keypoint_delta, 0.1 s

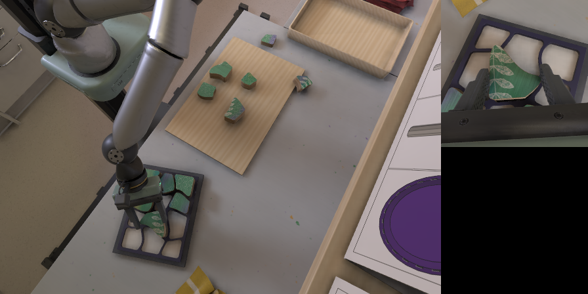R -205 695 35, 15 73 -67, -97 0 -23, 62. Camera 758, -3 94 33, 100 3 0

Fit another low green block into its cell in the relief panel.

R500506501489500498513500503
